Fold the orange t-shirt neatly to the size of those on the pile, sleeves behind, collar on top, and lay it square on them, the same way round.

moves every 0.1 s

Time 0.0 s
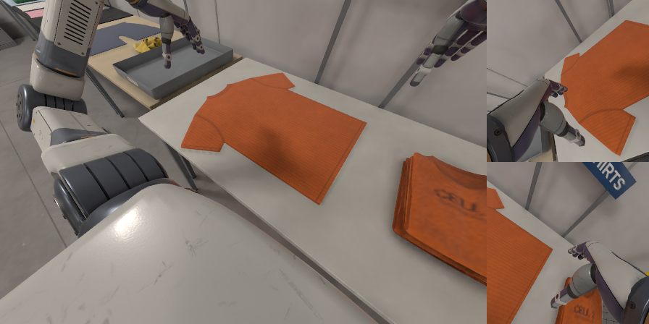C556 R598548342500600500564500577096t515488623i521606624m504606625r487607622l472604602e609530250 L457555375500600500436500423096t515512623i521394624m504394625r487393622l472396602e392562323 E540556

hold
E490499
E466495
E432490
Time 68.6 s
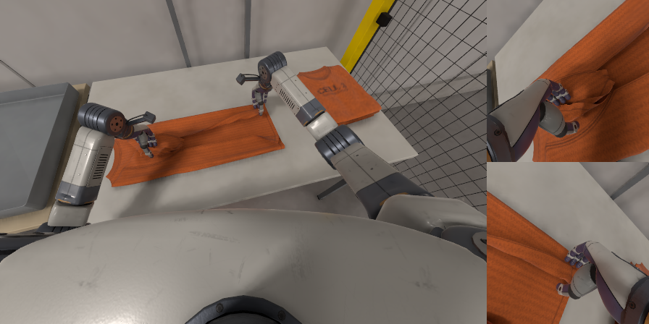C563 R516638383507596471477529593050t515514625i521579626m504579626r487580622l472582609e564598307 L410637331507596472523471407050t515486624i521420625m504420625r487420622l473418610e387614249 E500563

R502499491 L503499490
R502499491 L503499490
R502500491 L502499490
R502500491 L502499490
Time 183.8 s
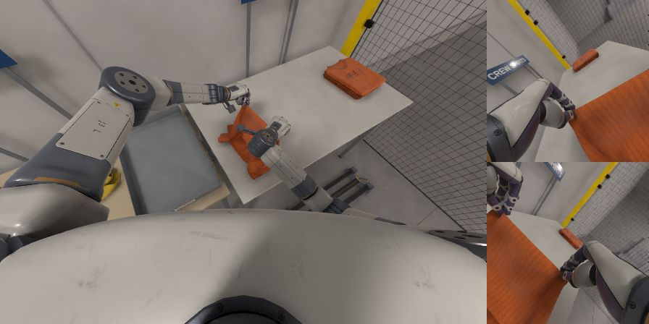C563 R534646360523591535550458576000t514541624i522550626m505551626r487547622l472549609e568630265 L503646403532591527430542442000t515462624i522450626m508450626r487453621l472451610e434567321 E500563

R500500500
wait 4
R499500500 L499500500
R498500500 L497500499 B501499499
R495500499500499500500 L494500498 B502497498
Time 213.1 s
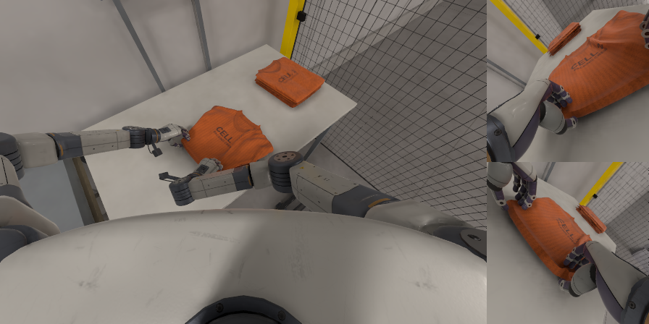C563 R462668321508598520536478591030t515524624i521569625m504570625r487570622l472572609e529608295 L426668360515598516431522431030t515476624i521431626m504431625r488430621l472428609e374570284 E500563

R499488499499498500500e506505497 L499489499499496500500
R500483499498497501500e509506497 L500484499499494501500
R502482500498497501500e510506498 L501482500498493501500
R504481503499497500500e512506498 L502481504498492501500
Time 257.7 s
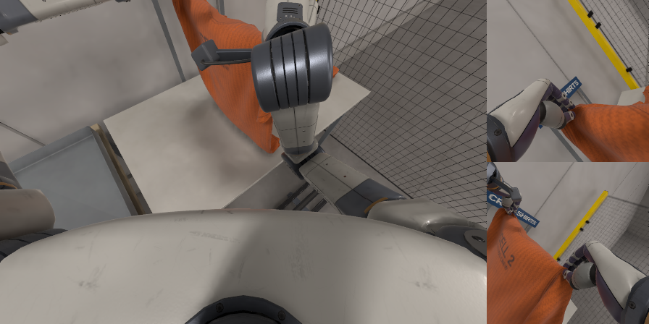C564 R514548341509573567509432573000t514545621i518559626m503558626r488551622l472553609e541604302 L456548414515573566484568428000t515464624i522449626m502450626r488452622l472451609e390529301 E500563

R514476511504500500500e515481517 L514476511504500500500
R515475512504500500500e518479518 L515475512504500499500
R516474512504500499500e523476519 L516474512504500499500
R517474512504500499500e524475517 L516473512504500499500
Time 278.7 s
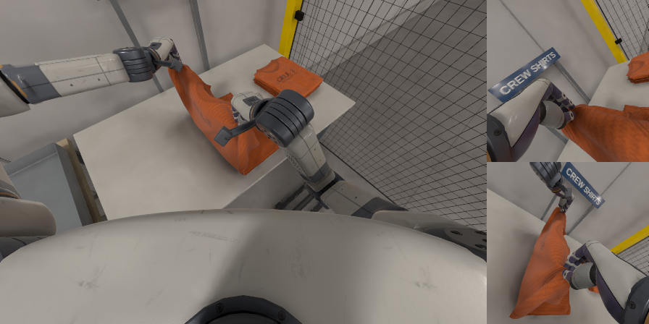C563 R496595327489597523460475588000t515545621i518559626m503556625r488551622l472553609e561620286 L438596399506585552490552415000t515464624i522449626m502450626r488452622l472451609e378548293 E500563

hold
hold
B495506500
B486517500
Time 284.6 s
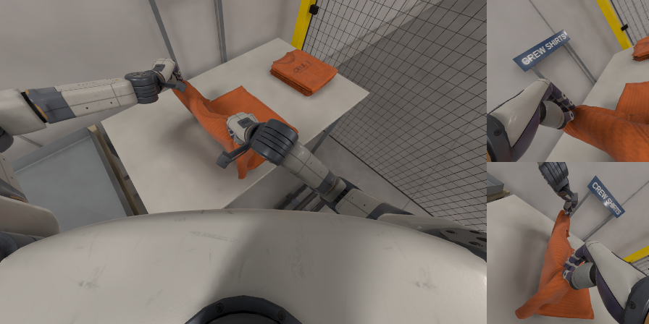C563 R492611323488597521452476584000t516545621i518559626m503556625r488551622l472553609e573623279 L434612396504585552493552415000t515464624i522449626m502450626r488452622l472451609e376558291 E500563

R493527494500495500500 L493527494500498500500
R494526494500496500500 L493526495500497500500e501511499
R493524495500496500500 L493524495
R494522495500496501500 L494522495500498500500
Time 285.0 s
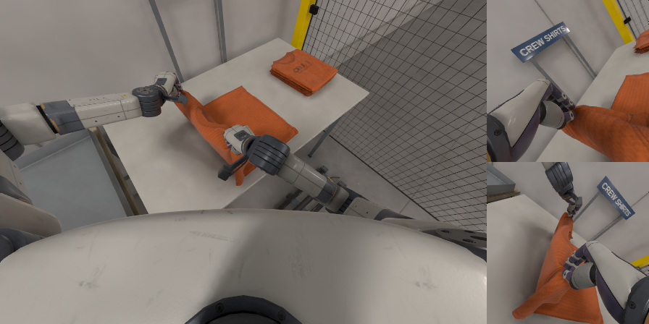C563 R489622321487597521447476581000t516545621i518559626m503556625r488551622l472553609e576625272 L431622394503585552496552415000t514464624i522449626m502450626r488452622l472451609e376563290 E500563

R495521495500497501500 L495521495500498500500
R495518495500497500500 L495518496
R496514497500497500500 L496514497
R498508499 L497508498500499500500
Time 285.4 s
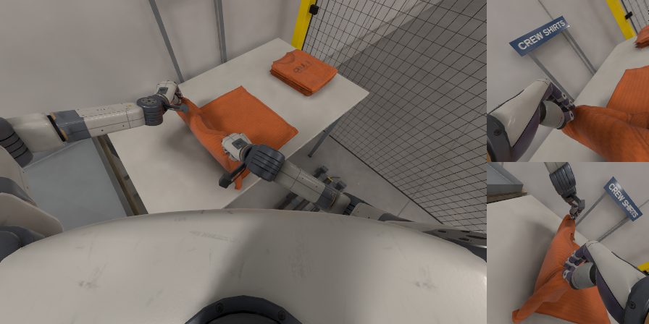C563 R487630320486597520444475579000t516545621i518559626m503556625r488551622l472553609e579626268 L429630392502585552498552415000t514464624i522449626m502450626r488452622l472451609e376567289 E500563

L499503499
hold
hold
hold
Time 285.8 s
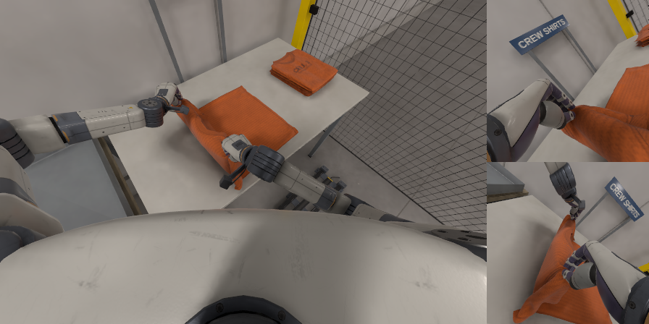C563 R487630319485597520443475579000t516545621i518559626m503556625r488551622l472553609e579626268 L428630392501585552498552415000t514464624i522449626m502450626r488452622l472451609e376568289 E500563

hold
B495506500
B486517500
B476530500
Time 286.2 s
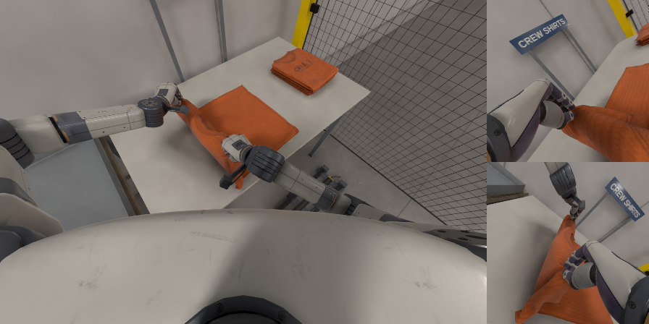C564 R486631319485597519443475579000t516545621i518559626m503556625r488551622l472553609e577626266 L428631391501585552498552415000t514464624i522449626m502450626r488452622l472451609e375568288 E500563

B469539501
R495499496501500499500 B466543501
B467541500
R501500501 B472534500
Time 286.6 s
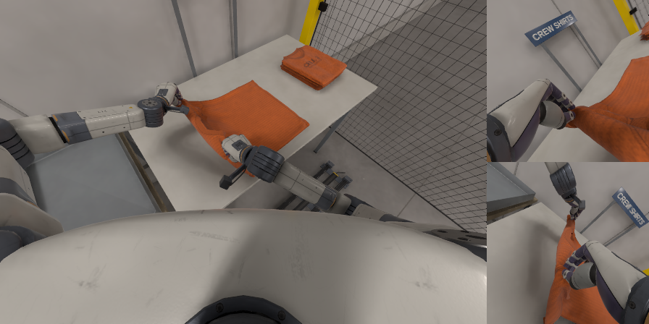C563 R487630320486597520443475578000t516545621i518559626m503556625r488551622l472553609e580626268 L429630392502585553499553415000t514464624i522449626m502450626r488452622l472451609e378568290 E500563

B482523500
B493510500
hold
hold
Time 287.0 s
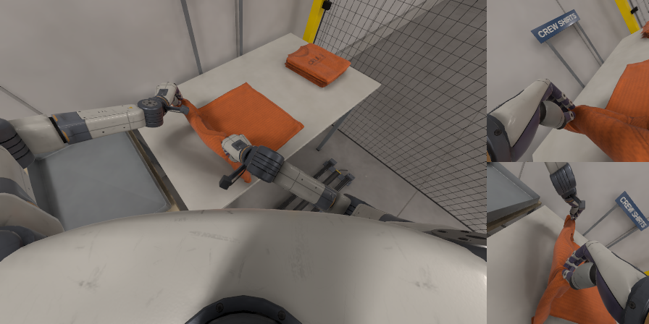C563 R487630320486597520443475578000t516545621i518559626m503556625r488551622l472553609e580626268 L429630392502585552498553415000t514464624i522449626m502450626r488452622l472451609e377568290 E500563

hold
hold
hold
hold
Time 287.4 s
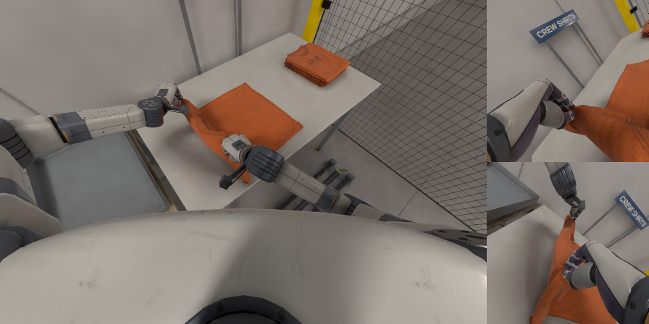C563 R487630320486597520443475578000t516545621i518559626m503556625r488551622l472553609e579626268 L428630392501585552498552415000t514464624i522449626m502450626r488452622l472451609e377568290 E500563

hold
hold
hold
hold
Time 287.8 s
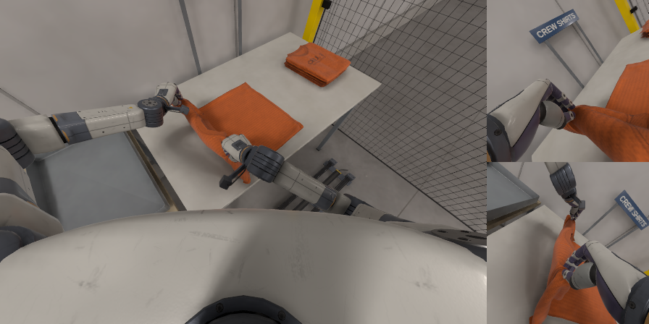C564 R487630319486597520443475579000t516545621i518559626m503556625r488551622l472553609e579626268 L428630392501585552498552415000t514464624i522449626m502450626r488452622l472451609e376568289 E500563

hold
hold
hold
hold
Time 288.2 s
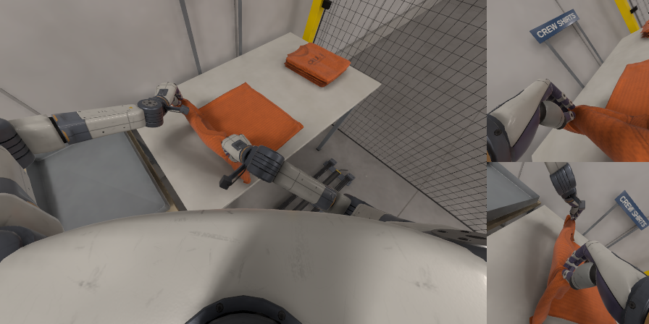C563 R487630319486597520443475578000t516545621i518559626m503556625r488551622l472553609e579626268 L428630392501585552498552415000t514464624i522449626m502450626r488452622l472451609e376568289 E500563

hold
hold
hold
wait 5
R497504497 L497504498
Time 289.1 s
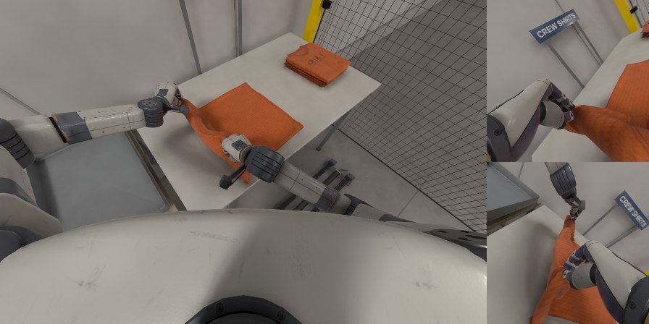C563 R487630319486597520443475578000t516545621i518559626m503556625r488551622l472553609e579626268 L428630392501585552498552415000t514464624i522449626m502450626r488452622l472451609e376568289 E500563

R494508495 L494508495
R491511492500501500500 L491511492499500500500
R490512492 L490511492
R489514490500501500500 L489514491499500500500
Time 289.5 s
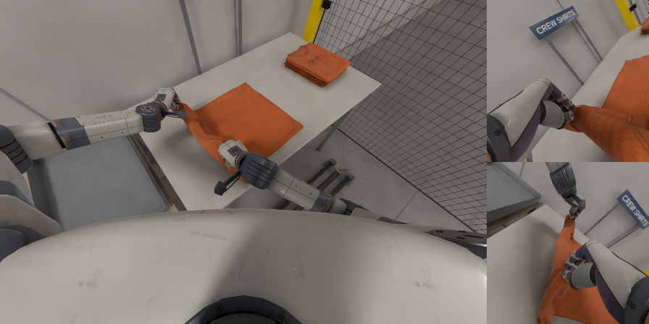C563 R483635316486597520444475579000t516545621i518559626m503556625r488551622l472553609e577628265 L425635389501586552498552414000t514464624i522449626m502450626r488452622l472451609e375569287 E500563

R488515490500501500500 L488516490499500500500
R487517489500502500500 L488517489498500500500
R487518489 L486518489
R486519488500501500500 L485519489499500500500
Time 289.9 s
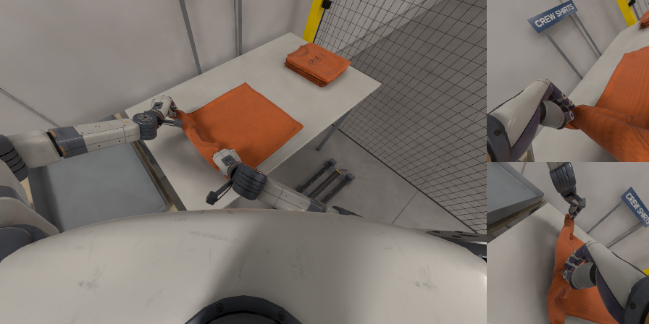C563 R478642312486597521446475580000t516545621i518559626m503556625r488551622l472553609e573631260 L420642384501587550498550413000t514464624i522449626m502450626r488452622l472451609e373572283 E500563

R485520487500501500500 L485520489499500500500
R485521487500502500500 L486520489498500500500e497503493
R485521488500502501500 L485521488498500500500e497502494
R486521489500503500500 L485521489498500500500
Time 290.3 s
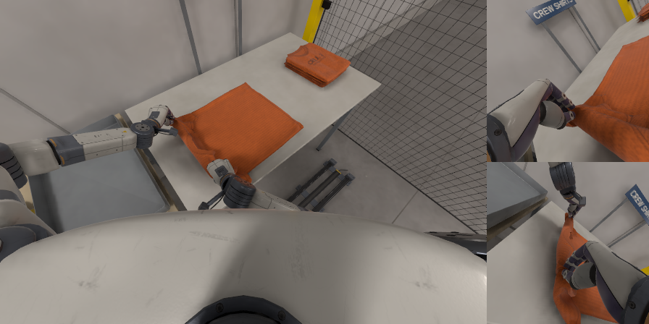C563 R472651307487597521448475582000t516545621i518559626m503556625r488551622l472553609e568633254 L414650380502588548498548412000t514464624i522449626m502450626r488452622l472451609e372574280 E500563

R486521488500503500500 L485522489498500500500
R487520489500503500500 L486521490498500500500
R487520489500503500500e490502489 L486520491
R488520490500503500500e490502490 L487519492499500500500
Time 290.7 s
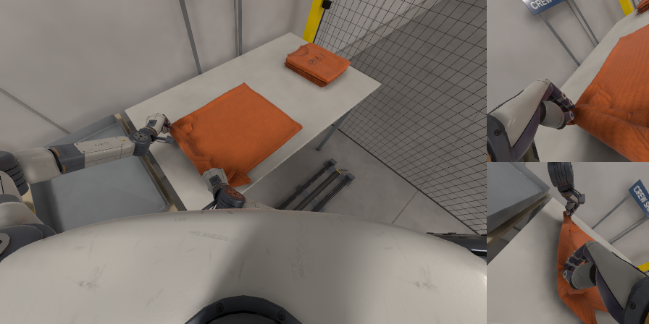C563 R466659303488597521451476584000t516545621i518559626m503556625r488551622l472553609e563635248 L408659376501589546498546411000t514464624i522449626m502450626r488452622l472451609e371577277 E500563

R489518491500503500500e490502491 L488518492498500500500
R490517492500503500500 L490517493
R491514493 L490514494
R492513494500502500500 L492513494499500500500
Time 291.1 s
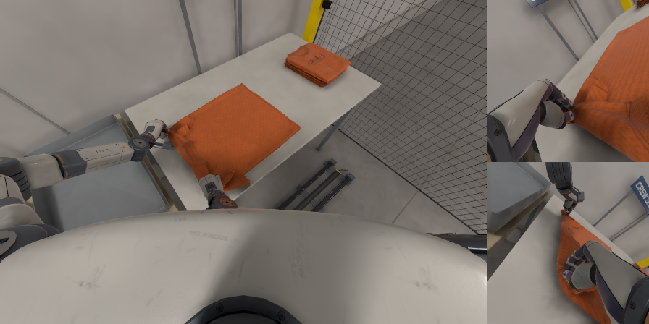C563 R462665300489597522454476586000t516545621i518559626m503556625r488551622l472553609e559635245 L404665373502590544498545410000t514464624i522449626m502450626r488452622l472451609e371580275 E500563

R493511494 L493511495
R496507496500501501500 L496507498499500501500
L498503499
hold
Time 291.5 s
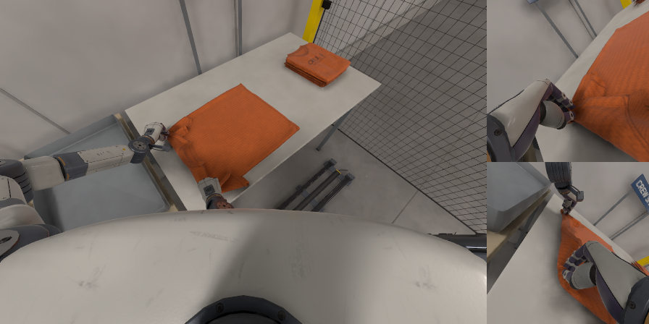C563 R461668298488597522456475586000t516545621i518559626m503556625r488551622l472553609e558635243 L402668372501590543497543410000t514464624i522449626m502450626r488452622l472451609e371581275 E500563

hold
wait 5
Rt504525487i502479492 Lt505465484i497521490m503511495r499500500l500499500
Rt502514493i502487495m501497497r500505500l499505500 Lt502484495i499503499m502496500r498490503l496487503
Rt500493501i502501499m501507500r500510500l499509500 Lt500521503i500469503m500468503r497460504l495464501
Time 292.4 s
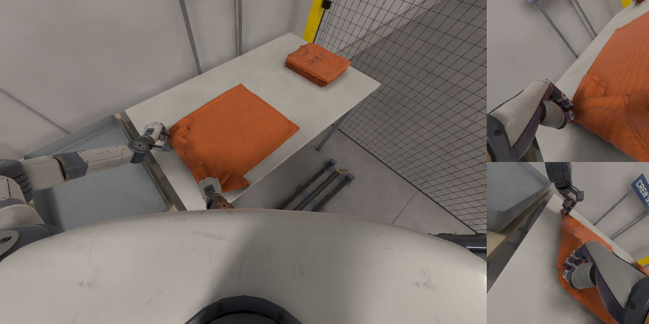C563 R461668298488597522456475586000t517545622i520559626m503556625r488552622l472554609e558635243 L402668372501590543497543410001t514464625i522449626m502449627r487450623l471448610e371581275 E500563

Rt498481502i501509499m501512500r500514500l500515500 Lt501541501i500449500m501450500r500452501l500455496
Rt498478503i501511500m500512501r500509499l500510500 Lt501547499i499452497m501457499r500462498l502465493
Rr500509500l500509500 Lt501536494i499473495m502478497r503482497
Rt500494501i500503500m500503500r500506500l501505500 Lt501526492m501491497r502489497l503491496
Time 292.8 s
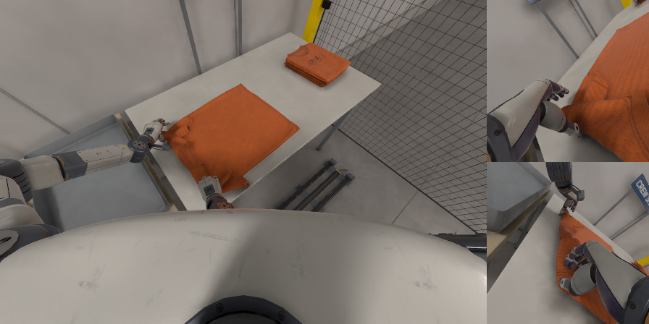C563 R461668298488597522456475586029t515525624i521569625m504569626r488565621l472568609e558635243 L402667372501590544498544410087t515502626i521400626m504400627r486402624l470403606e371580275 E500563

Lt500521493i500496499l502496498
Rr500502500 Lt500517494m500497499l502497498
Ll500498499
Lt500508496
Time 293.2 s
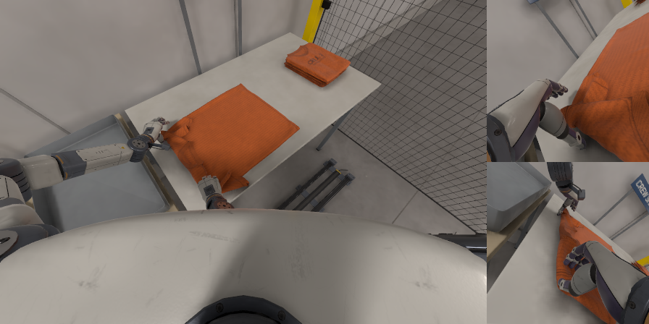C563 R461668298488597522456475586030t515524624i521569625m504570625r487570621l473572609e557635243 L402667372501590543498543410096t515517621i521396625m504396625r488395622l472398603e371580275 E500563

Lt500505498
Lt500502499
Lt500499500
R499498500 Lt500497501
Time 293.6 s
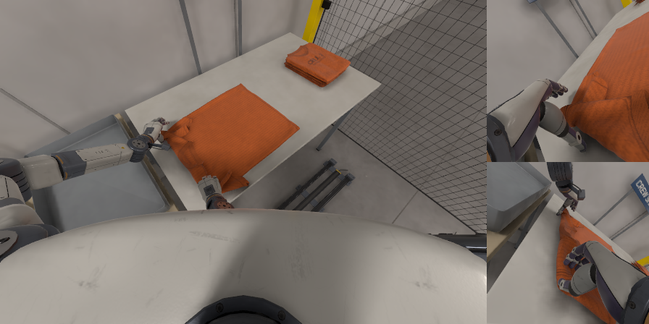C563 R461668299488597522456475586030t515524624i521569625m504570625r487570621l473572609e557635243 L402667372501590543498543410096t515519620i521396625m504396625r488395622l472397603e371580275 E500563

R499492500500501499500 L500501499t500496502
R499485500499502499500 L500497500500500500500t499495502
R499480501499502500500 L499493501499500500500t500494502
R501478501499502500500 L499490501t500495502
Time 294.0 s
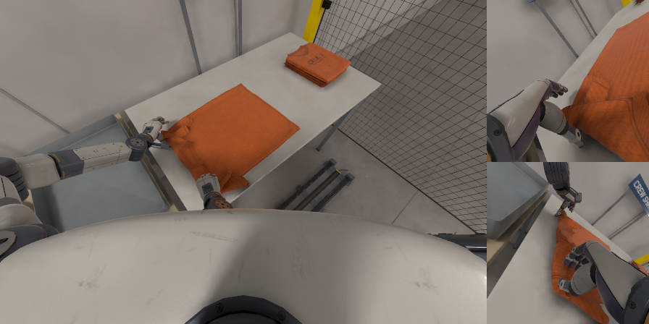C564 R461662298489597521458476587031t515524624i521569625m504570625r487570621l473572609e556635243 L402665372501591541498541409096t515513622i521396625m504396625r488395622l472397603e371579275 E500563

R504477504499503500500 L499489500498500500500
R508477507499503499500e497500506 L500488500498500500500t500498501
R511477511499503499500e500499509 L501488501497500500500
R515478514499503499500e502499510 L502489500497500500500
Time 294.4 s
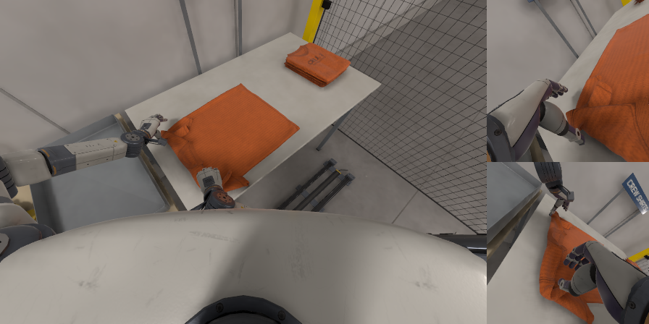C563 R464652302491597520461478589031t515524624i521569625m504570625r487570621l473572609e555635245 L402661372501592538498538408096t515511624i521396625m504396625r488395622l472397603e369575275 E500563

R519480516498503500500 L503488501497500499500
R522483518498503500500 L505489499497500500500
R524485520498504500500 L507489499497500500500
R526488521498504499500 L509490498497500500500
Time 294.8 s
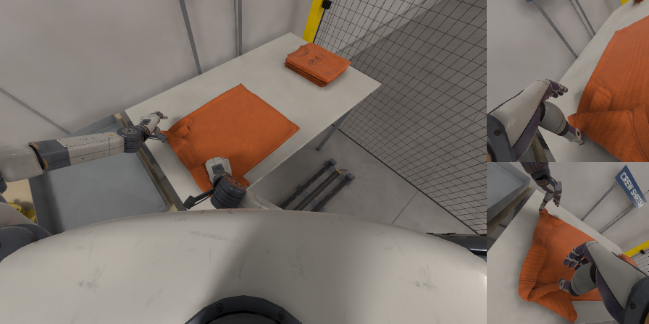C563 R473645309492598518465480592031t515524624i521569625m504570625r487570621l473572609e557635248 L404656372501594535498535406096t515511624i521396625m504396625r488395622l472397603e368570275 E500563

R528491523498504499500 L511491498497500500500
R529493524499504499500 L513491498496500500500
R531495525499504499500e518496513 L515492497496500500500e502489508
R533497526498504499500 L516493497496500500500e503489510
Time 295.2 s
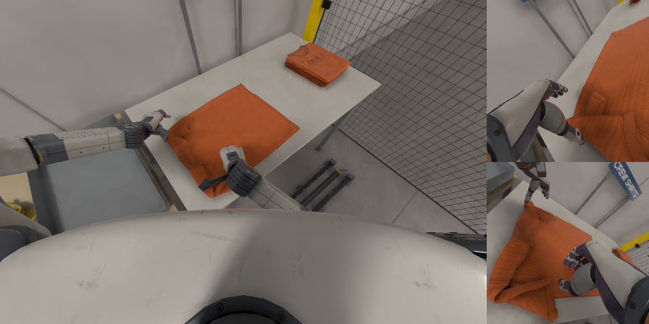C563 R486643318494598516470483594031t515524624i521569625m504570625r487570621l473572609e563634252 L410653370501595530498530405096t515511624i521396625m504396625r488395622l472397603e368567277 E500563

R534499527498505500500 L518494496496500500500
R534500526498505500500 L519495496496500500500
R534501526498504499500 L519495496496500500500
R535501526498504499500 L520497495496500500500
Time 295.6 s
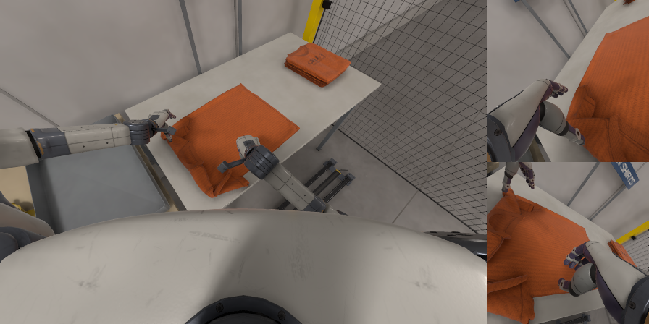C563 R500643329495599514476486596031t515524624i521569625m504570625r487570621l473572609e571632256 L417651368501597525498525403096t515511624i521396625m504396625r488395622l472397603e370564281 E500563

R534500526498505499500 L519497496496500500500
R534500526498505499500 L520498496496500500500
R534500526498504499500 L518498496496500500500
R534500525499504500500e519491509 L518499496496500500500
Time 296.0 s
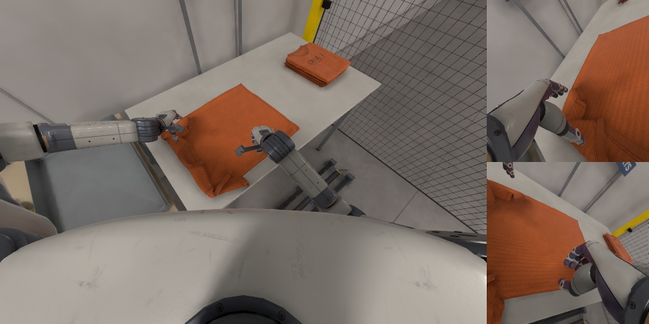C563 R514643339497599511482489598031t515524624i521569625m504570625r487570621l473572609e577629260 L425650366501598519498519402096t515511624i521396625m504396625r488395622l472397603e372563284 E500563

R533500524499504500500e518491509 L517499496497500500500
R532500523498504499500e516492509 L517500495497500500500
R532500523498504499500 L517500495496500500500
R531500523498504499500 L515501496496499500500
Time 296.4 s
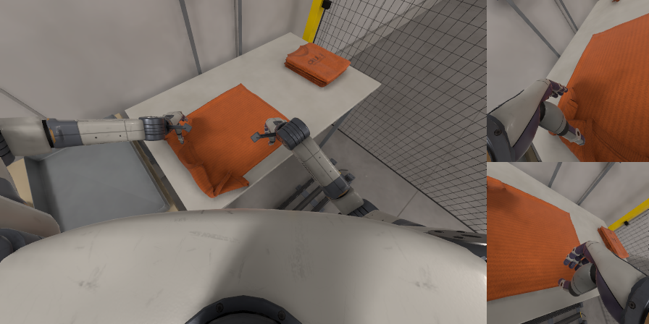C563 R527643349498600508487491599031t515524624i521569625m504570625r487570621l473572609e584626263 L432650364501599515498515401096t515511624i521396625m504396625r488395622l472397603e374562288 E500563

R530500522499504500500 L514501497497500500500e508497511
R530500522499504500500 L514501496497500500500
R528500520498504500500 L514501497497500500500
R527499519498504499500 L514501496496500500500
